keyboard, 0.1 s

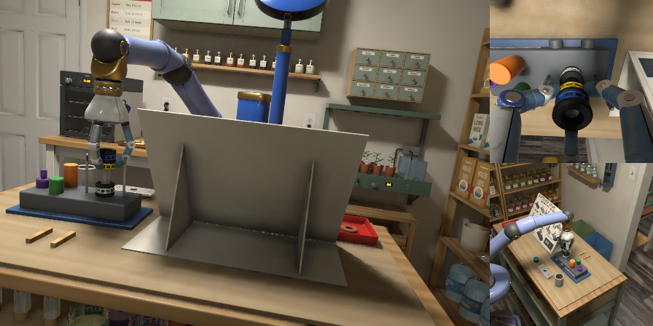R -301 173 769, 0 100 0, 81 0 -58, 35, tips 0 -24 147, 22 13 146, -23 13 147. Base. Camera 313, 2 18 98, 99 -11 0

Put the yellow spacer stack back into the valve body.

> f5 x15
